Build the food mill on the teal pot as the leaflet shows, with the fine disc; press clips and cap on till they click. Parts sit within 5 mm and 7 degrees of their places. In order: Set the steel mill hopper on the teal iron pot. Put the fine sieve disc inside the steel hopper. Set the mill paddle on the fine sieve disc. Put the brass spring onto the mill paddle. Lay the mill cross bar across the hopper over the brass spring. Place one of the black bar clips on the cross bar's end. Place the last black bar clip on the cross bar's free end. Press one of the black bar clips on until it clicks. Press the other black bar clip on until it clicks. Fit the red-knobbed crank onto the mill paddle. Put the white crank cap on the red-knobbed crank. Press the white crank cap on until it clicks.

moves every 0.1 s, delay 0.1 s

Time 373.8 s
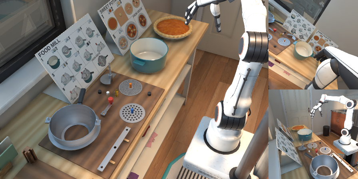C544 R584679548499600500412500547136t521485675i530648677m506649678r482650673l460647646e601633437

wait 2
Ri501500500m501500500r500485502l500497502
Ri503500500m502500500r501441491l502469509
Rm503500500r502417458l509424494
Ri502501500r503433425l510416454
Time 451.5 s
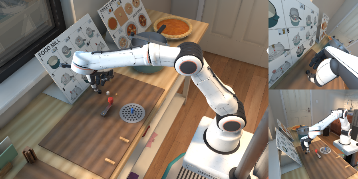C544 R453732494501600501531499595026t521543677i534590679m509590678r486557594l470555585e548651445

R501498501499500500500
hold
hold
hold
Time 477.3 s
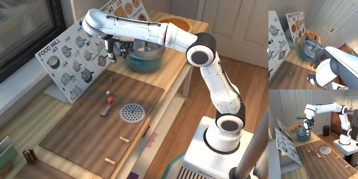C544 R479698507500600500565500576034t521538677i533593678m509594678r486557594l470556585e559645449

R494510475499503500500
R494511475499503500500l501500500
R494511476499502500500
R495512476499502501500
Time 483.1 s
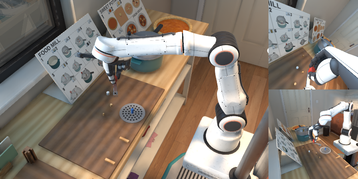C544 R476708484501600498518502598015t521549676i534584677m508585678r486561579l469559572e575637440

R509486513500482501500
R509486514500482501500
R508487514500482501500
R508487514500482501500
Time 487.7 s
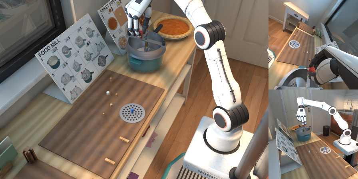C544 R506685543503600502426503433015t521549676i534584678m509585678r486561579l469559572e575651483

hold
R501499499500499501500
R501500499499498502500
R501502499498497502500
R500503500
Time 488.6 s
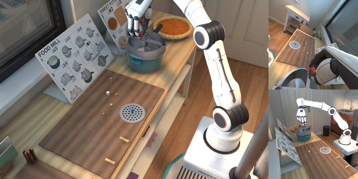C544 R506687543500600500428500430015t521549676i534584678m509585678r486561579l469559572e575652484

R501502498
R501503499
R501503499
R501503499
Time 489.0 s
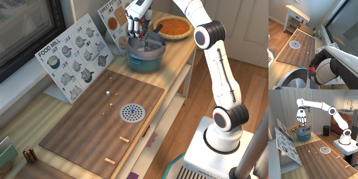C544 R506689543500600500428500430015t521549676i534584678m509585678r486561579l469559572e575651484

R501502499
R501502499
R501503499
R501503499
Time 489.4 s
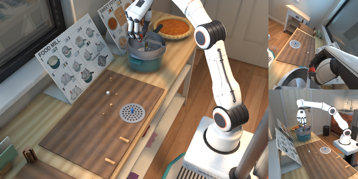C544 R506690543500600500428500430015t521549676i534584678m509585678r486561579l469559572e576651483

R501503499
R501504499
R501504499
R501503499
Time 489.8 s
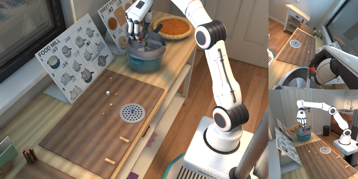C544 R506692543500600500428500430015t521549676i534584678m509585678r486561579l469559572e576650483

R501503499
R501503499
hold
hold
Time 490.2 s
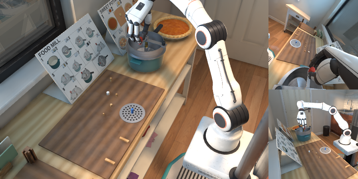C544 R506694543500600500428500430015t521549676i534584678m509585678r486561579l469559572e576650482

hold
Rt500512497i499495499m500493497
Rt501500500i500499500m500499500
Rt500499500i500501500m500501500
Rt500499500i500502500m500502500
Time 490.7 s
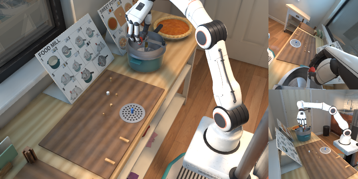C544 R506694543500600500428500430017t522548677i534585678m509586678r486561579l469559572e576650482

Rt500499500i500502500m500502500
Rt500498500i500502500m500502500
hold
hold
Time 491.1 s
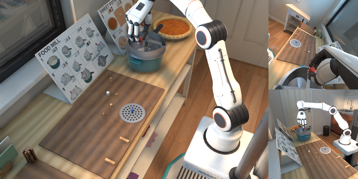C544 R506694543500600500428500430021t522546677i534588678m509589679r486561579l469559572e576650482

hold
hold
R501494499t500497500i500503500m500502500r500499502l500499502
R501485499r500496505l501496504
R500478497t500501500i500499500m500499500
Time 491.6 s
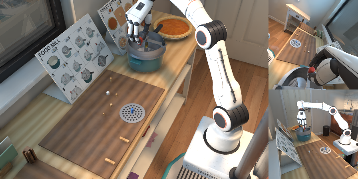C544 R506694543500600500428500430025t521544677i534589678m509590679r486560580l469559573e576650482

R497474494r500497504l502497504
R489478485500499500500t500502500r500501506l501500506
R480490474r500501506
R473504465500499500500r500501505l500500503
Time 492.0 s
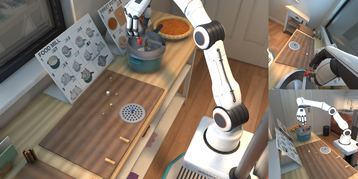C544 R504684541499600500429500430023t522544677i534588678m509589678r486556587l470555579e574651483

R470513461500498500500r500500503l500500503
R470519462500497501500r500500503
R470524463500497501500
R471527464500497501500l501500501
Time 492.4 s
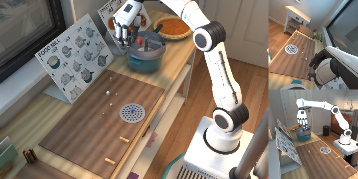C544 R491689525500600500431500428023t521544677i534588678m509589678r486557592l469555583e572647474

R472529464500497501500
R473531465500497502500
R474533466500497502500
R475535468500497502500
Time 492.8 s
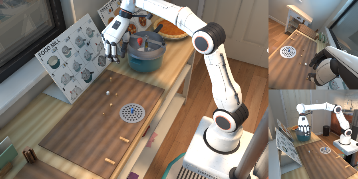C544 R478702510501600500434501425023t521544677i534588678m509589678r486557593l470555584e570645467

R476538470500497502500
R480539473
R483540477499498501500
R488535484
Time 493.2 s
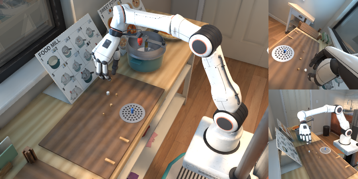C544 R468718497500600500437501422023t521544677i534588678m509589678r486557594l470555584e566645464

R494527492
R499515497
R501506499
R501501500
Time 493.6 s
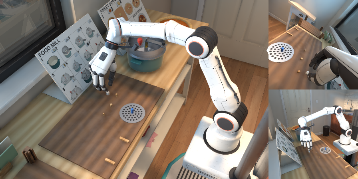C544 R464730493500600500438500421023t521544677i534588678m509589678r486557594l470555584e563647464

hold
hold
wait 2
R501499501
hold
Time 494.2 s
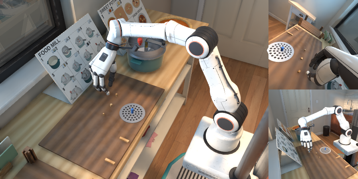C544 R464731493500600500438500421023t521544677i534588678m509589678r486557594l470555584e563647464

hold
hold
R502509500
R502518500
R502521500
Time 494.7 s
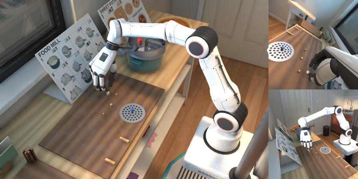C544 R464732493500600500438500421023t521544677i534588678m509589678r486557594l470555584e563647464

R501515500t500504500i500497500m500496500
R501509500t500506500i500495500m500494500
R501504500t500506500i500494500m500494500
Rt500505500i500494500m500494500
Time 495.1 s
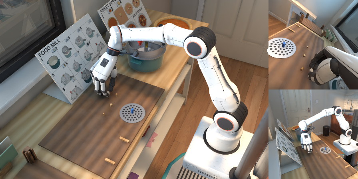C544 R464740493500600499438500421017t522548677i534586678m509585679r486557594l470555584e562648465

Rt500505500i500494500m500494500
Rt500505500i500494500m500494500
Rt500501499m500499499
Rt500506498i499498499m500497498l500501500
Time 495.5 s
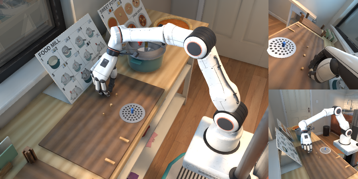C544 R464740493500600500438500421007t522551678i534579679m509579679r486557594l470555584e562648465

Rt500510496i498497498m500495497r500500497l500501497
Rt501513496i498496498m500494497r500500496l501501496
Rr500500496
Rt501511497r500500496l501501496
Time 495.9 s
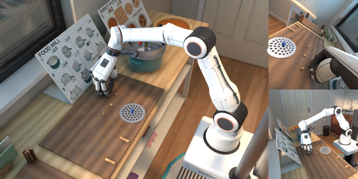C544 R464740493500600500438500421005t521552676i534579678m509579678r486557591l470556582e562648465

Rr500500496
R501498500r500501496l500501497
R502490501r499501496l500501497
R503479503
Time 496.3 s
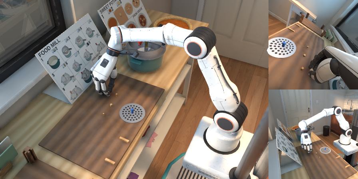C544 R464740493500600500438500421005t521553677i534579678m509579678r486558586l470557577e562648465

R508467509500502501500r499501496l500501497
R514461516500503500500
R518457523500504500500r500501497l500501498
R520457526500505499500r500502498
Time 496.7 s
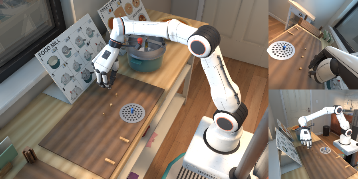C544 R467727497499600500436499423005t521553677i534579678m509579678r486559581l469559574e566645464

R521460528500506499500
R523461529500507499500
R524463530500508499500
R525464531500509499500
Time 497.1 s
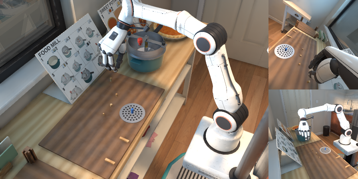C544 R476710509499600500430499429005t521553677i534579678m509579678r486560580l469559573e571643466

R525465532500510499500
R525467533500510499500
R527468534500511499500
R528470535500511499500
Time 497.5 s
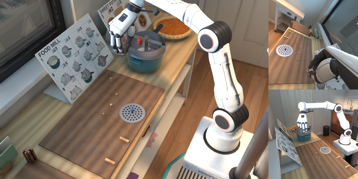C544 R487694522499600500420499439005t521553677i534579678m509579678r486560580l469559573e576643468

R528471535500510500500
R529474537500509500500
R530479538500508499500
R530485539500507499500
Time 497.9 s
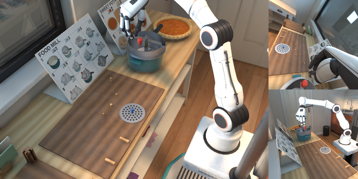C544 R499682538498600499412498452005t521553677i534579678m509579678r486560580l469559573e579645474

R529495538501506499500
R527507535501505499500
R520522525500504499500
R513532515
